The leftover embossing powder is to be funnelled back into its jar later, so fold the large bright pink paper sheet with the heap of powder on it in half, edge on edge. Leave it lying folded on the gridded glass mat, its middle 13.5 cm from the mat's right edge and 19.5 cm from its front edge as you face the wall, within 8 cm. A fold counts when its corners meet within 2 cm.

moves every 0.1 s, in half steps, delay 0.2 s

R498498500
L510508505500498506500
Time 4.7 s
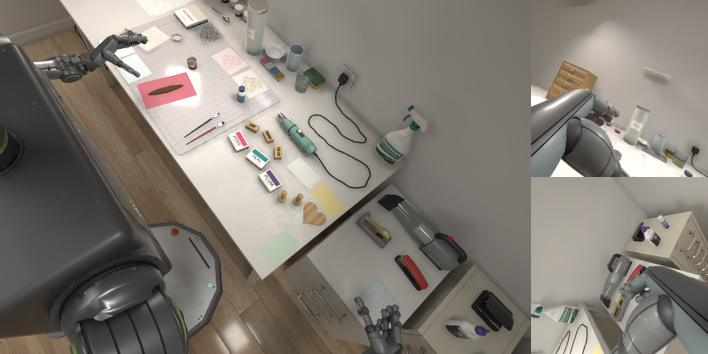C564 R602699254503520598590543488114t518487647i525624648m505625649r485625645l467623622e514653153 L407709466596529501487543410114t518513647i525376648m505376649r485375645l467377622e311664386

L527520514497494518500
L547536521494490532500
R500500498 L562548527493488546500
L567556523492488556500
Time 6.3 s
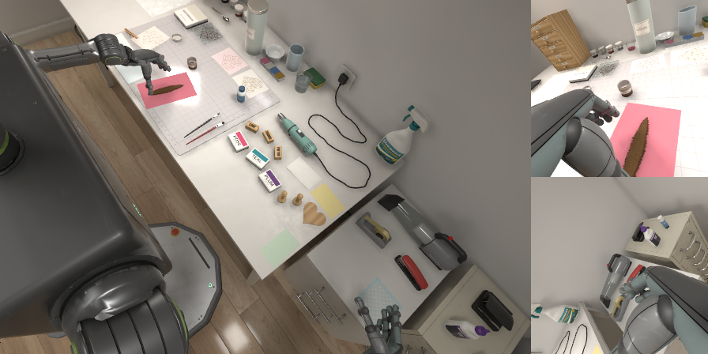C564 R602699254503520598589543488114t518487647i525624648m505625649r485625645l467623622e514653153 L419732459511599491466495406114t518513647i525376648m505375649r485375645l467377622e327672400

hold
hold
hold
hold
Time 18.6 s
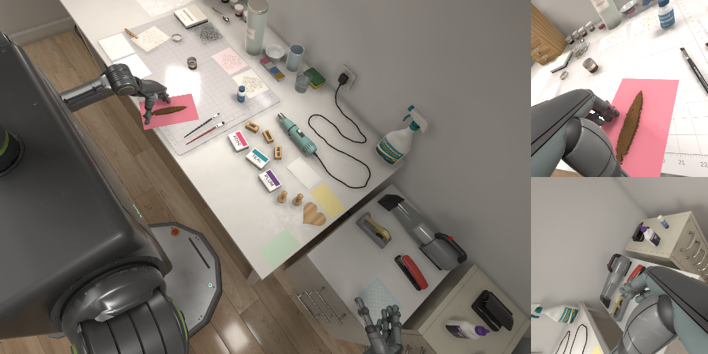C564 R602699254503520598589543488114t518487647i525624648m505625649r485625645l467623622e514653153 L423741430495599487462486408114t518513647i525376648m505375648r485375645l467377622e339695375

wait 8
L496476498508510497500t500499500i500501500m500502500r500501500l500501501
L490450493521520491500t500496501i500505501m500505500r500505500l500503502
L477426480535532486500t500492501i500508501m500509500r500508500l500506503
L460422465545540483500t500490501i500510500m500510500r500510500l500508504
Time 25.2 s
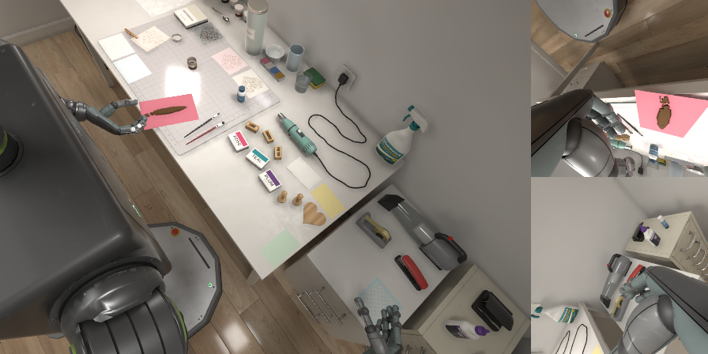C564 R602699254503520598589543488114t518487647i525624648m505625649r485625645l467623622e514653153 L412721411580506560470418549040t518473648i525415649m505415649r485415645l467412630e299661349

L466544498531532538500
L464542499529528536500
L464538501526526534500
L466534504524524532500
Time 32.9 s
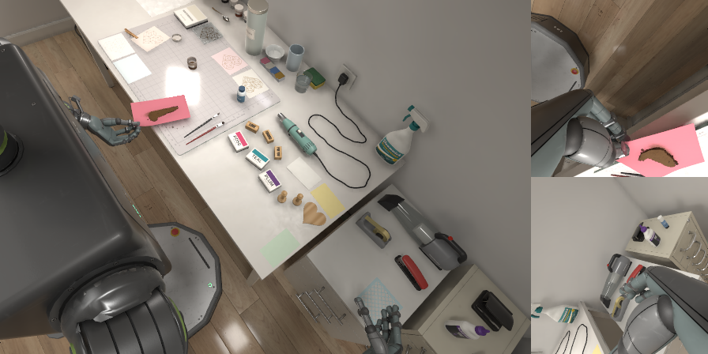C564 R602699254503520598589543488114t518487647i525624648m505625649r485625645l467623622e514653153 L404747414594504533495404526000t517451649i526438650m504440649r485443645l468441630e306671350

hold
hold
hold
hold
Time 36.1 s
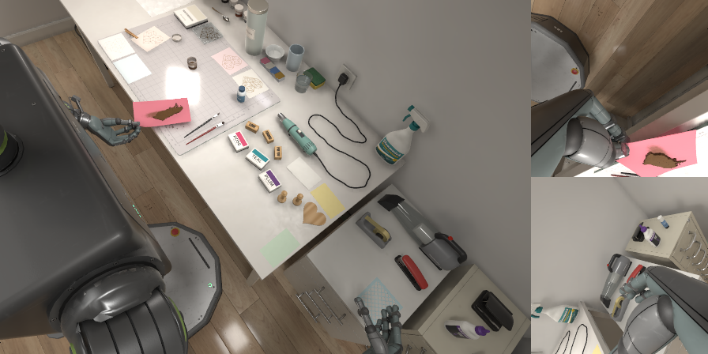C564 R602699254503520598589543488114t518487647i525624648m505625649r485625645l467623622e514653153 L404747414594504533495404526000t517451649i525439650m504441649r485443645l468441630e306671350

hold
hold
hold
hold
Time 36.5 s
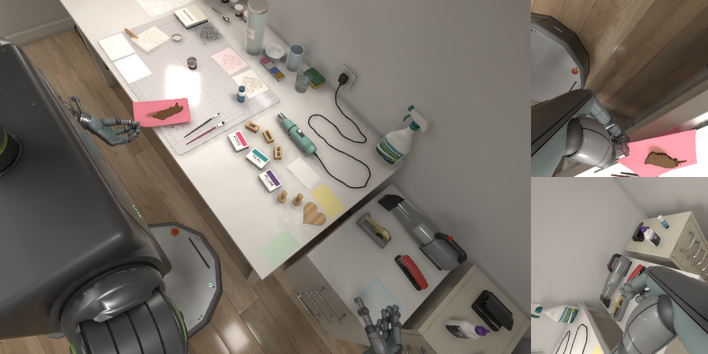C564 R602699254503520598589543488114t518487647i525624648m505625649r485625645l467623622e514653153 L404747414594504533495404526000t517451649i525439650m504441649r485443645l468441630e306671350

hold
hold
L496502496500494500500
L494502494500488500500
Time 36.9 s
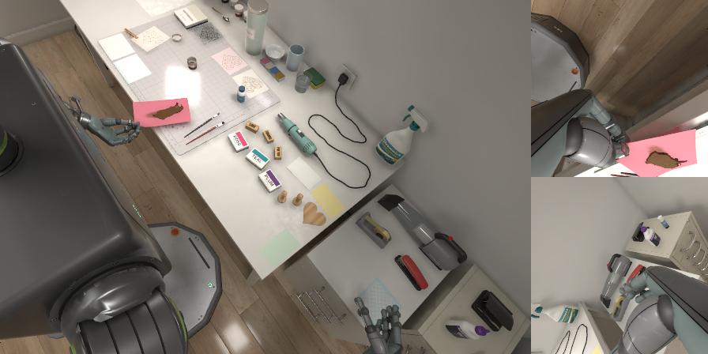C564 R602699254503520598589543488114t518487647i525624648m505625649r485625645l467623622e514653153 L404747414594504533495404526000t517451649i525439650m504441649r485443645l468441630e306671350

L491504489500482500500
L491504487500480500500
L493504491500484500500
hold
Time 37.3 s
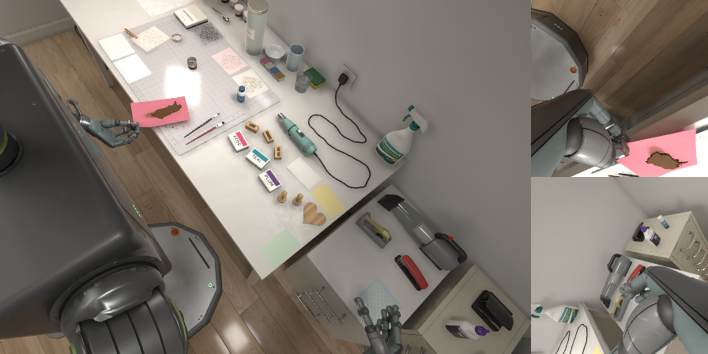C564 R602699254503520598589543488114t518487647i525624648m505625649r485625645l467623622e514653153 L403747413591504541493404525000t517451649i525439650m504441649r485443645l468441630e306671345

hold
hold
hold
L500500500508500503500t502488496i499508497m500501499r500499500l499498500
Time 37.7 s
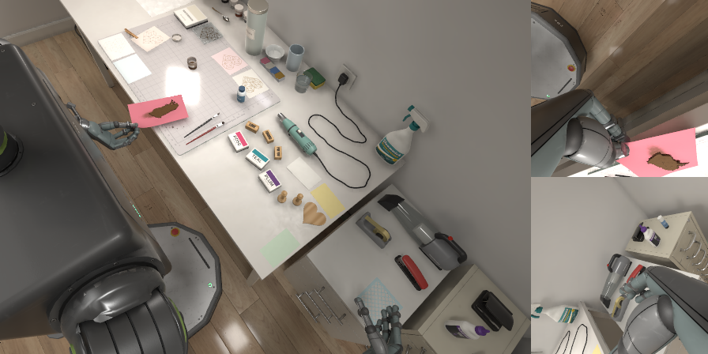C564 R602699254503520598589543488114t518487647i525624648m505625649r485625645l467623622e514653153 L402747413589504545492404525000t517451649i525439650m504440649r485443645l468441630e306672342

L500500500516500507500t501498498i500497500m500494500r499491501l500494500
L500500500521502510500t501511500i500491500m500489500r500485501l499484501
L498500502523504512500t501517500i500483500m500482501r500482500l499479501
L498502502525506512500t501518500i500480499m500487500r501488499l500486500
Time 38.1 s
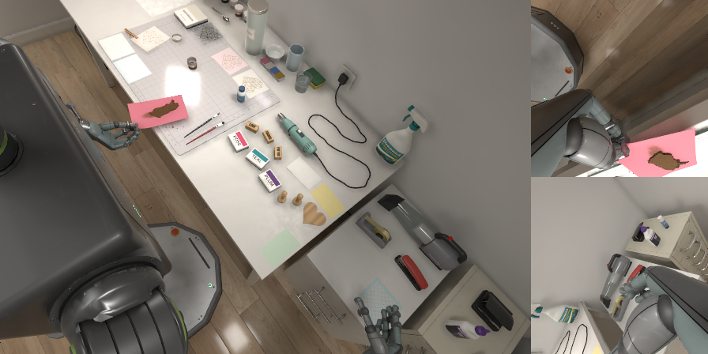C564 R602699254503520598589543488114t518487647i525624648m505625649r485625645l467623622e514653153 L402747413589504544495402519000t517453648i525438650m504436648r485435646l467434631e307672340

L498502504523506510500t500510499i500487499m500489500r500491499l502494499
L498504506520508505500r500494500l501496499
L495504514516508503500l500496499
L490506523510508499500r500498500
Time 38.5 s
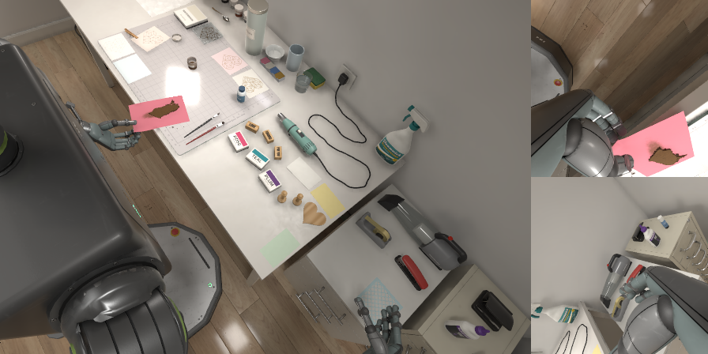C564 R602699254503520598589543488114t518487647i525624648m505625649r485625645l467623622e514653153 L402748413591503542501400505032t518469648i525420649m504420649r485421645l468420630e307673338

L485506535506508496500
L483504541
L483502541
L486500533
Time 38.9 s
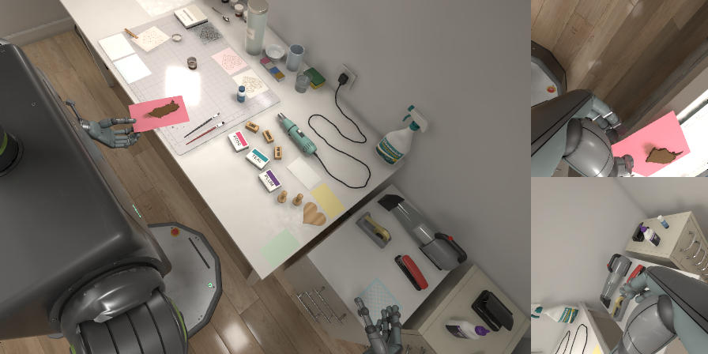C564 R602699254503520598589543488114t518487647i525624648m505625649r485625645l467623622e514653153 L400748417593500537500400500033t518470647i525420649m504419649r485419645l467417630e307673343

L490500525
L493500514500500500500
hold
L498500502
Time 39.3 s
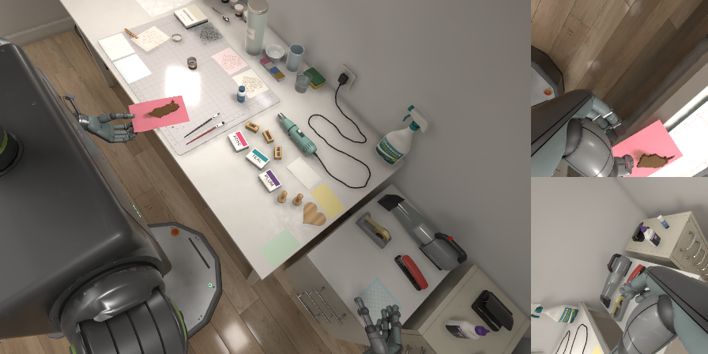C564 R602699254503520598589543488114t518487647i525624648m505625649r485625645l467623622e514653153 L399749422593500537500400500033t518470647i525420649m504419649r485419645l467417630e306672348

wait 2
L512500503500500498500t500498500i500503500m500503500r500504500l500503500
L526500506502502496500t500495500i500507500m500506500r500507500l500507500
L535500509502502494500t500491500i500510500m500509500r500510500l500510500
L533500508t500490501i500511500m500511500l500511500
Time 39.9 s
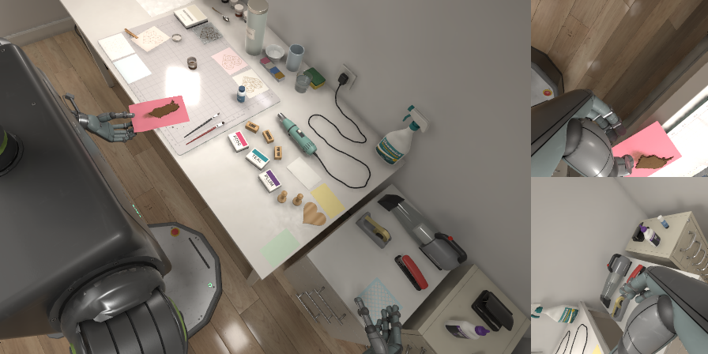C564 R602699254503520598589543488114t518487647i525624648m505625649r485625645l467623622e514653153 L399749422593500537499400500030t518469647i525421649m504421649r485421645l467418630e307673348

L524498506t500491501i500505500m500504500r500505500l500505500
L512498503500500498500t500498500i500504500m500504500r500504500l500504500
L502496500t500497500m500503500
L500494500t500498499m500501500
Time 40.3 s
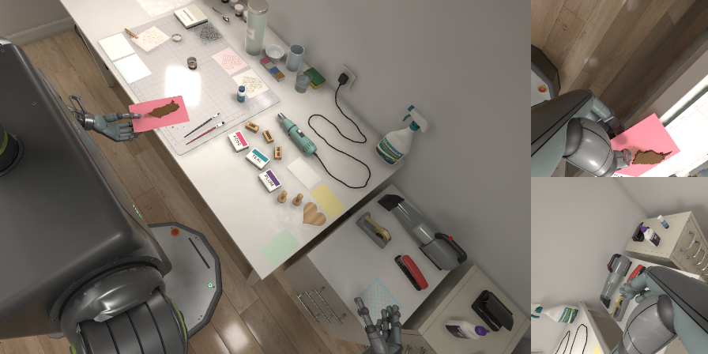C564 R602699254503520598589543488114t518487647i525624648m505625649r485625645l467623622e514653153 L404748423593497536497400499010t518458648i525431649m504430649r485430645l467429630e310676349

L498492500494500498500t501493498i500503498m500501499
L500492500488500495500t500498500i500501500m500501500
L498494502480500493500t500498500i500502500r500504500l500503500
L498496502473502490500t500496499i500503500r500506500l500505500
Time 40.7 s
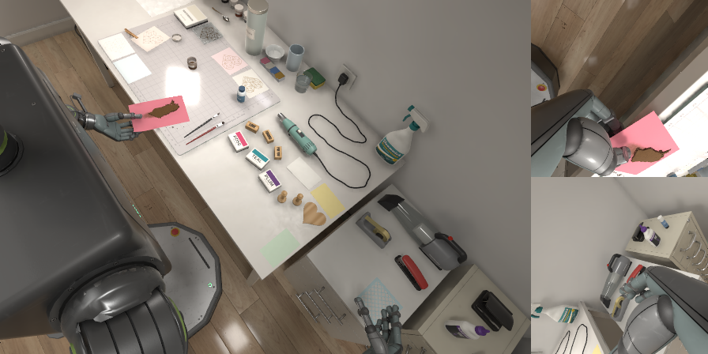C564 R602699254503520598589543488114t518487647i525624648m505625649r485625645l467623622e514653153 L405747423593497536496400500003t518454647i525434648m504432648r485432645l467430630e309675349

L498496502467502488500t500501500i500499500r500499500l501499500
L500496500463502485500r500497500
L500496500459502485500t499504501
L500496502457502483500t500502501l500499500
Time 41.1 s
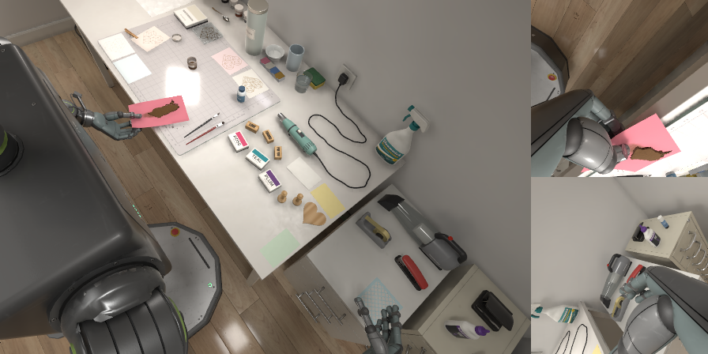C564 R602699254503520598589543488114t518487647i525624648m505625649r485625645l467623622e514653153 L405747423593497536490402516001t518453647i525435649m504433649r485435645l467432630e308673354

L500496502455502483500
L498496502455502483500
L500494502455502483500
L500494502455502483500
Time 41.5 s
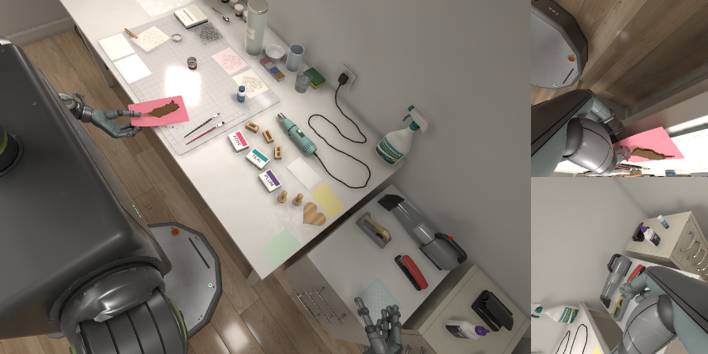C564 R602699254503520598589543488114t518487647i525624648m505625649r485625645l467623622e514653153 L405746424593497537481410539005t518456648i525433649m504433649r485432645l467430630e308673360

L500494502455502487500
L498494502453502489500
L500492502450502492500
L498492502452500493500
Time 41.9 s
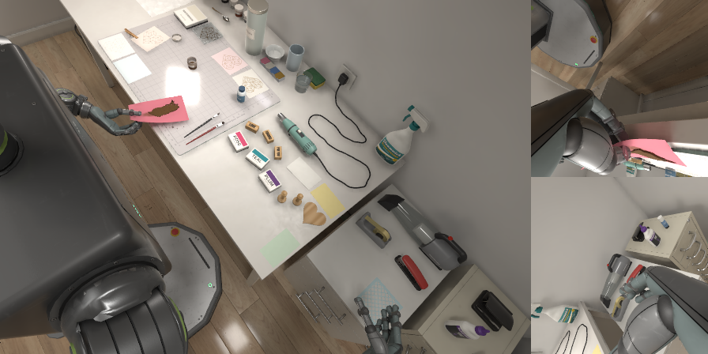C564 R602699254503520598589543488114t518487647i525624648m505625649r485625645l467623622e514653153 L405745424593498537474425561005t518456648i525433649m504433649r485432645l467430630e310673366

L498494502466500496500
hold
hold
hold
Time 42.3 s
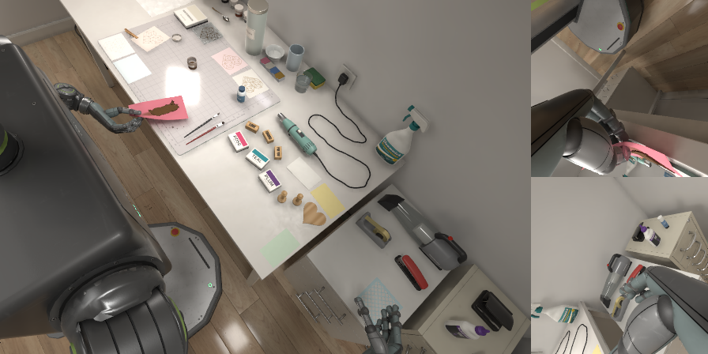C564 R602699254503520598589543488114t518487647i525624648m505625649r485625645l467623622e514653153 L404744424593503536472444577005t518456648i525433649m504433649r485432645l467430630e311673369

hold
L500500500
hold
L500500498
